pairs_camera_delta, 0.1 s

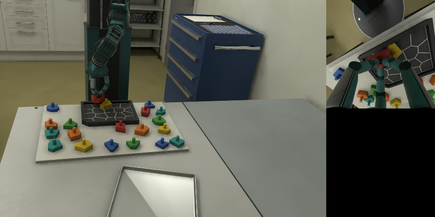R -305 -74 1374, -10 88 46, 72 38 -57, 8, tips 0 -12 152, 11 6 151, -10 6 151. Base. Camera 691, 10 -88 -46

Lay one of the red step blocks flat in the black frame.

position x=+0 y=+2 z=+1 rotation rx=+0.5 ry=-0.7 rz=-0.7 grip=-8 thumb thumb_x=+0 thumb_y=+8 thumb_z=-4 index index_x=-11 index_y=-8 index_z=-7 middle middle_x=+10 middle_y=-6 middle_z=-5
